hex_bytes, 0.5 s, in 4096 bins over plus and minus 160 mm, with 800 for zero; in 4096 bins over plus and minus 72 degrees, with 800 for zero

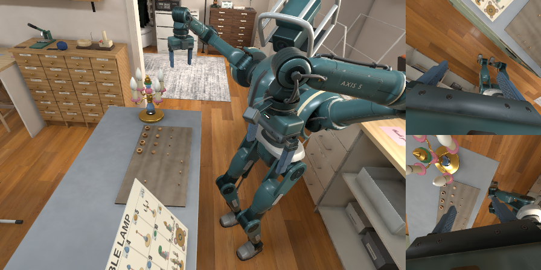R -83 408 1064, 0 100 0, 86 0 50, 80. L 170 362 406, 0 100 0, -40 0 92, 110. Base. Camera 763, 3 62 79, 100 -5 0

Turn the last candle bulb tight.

done
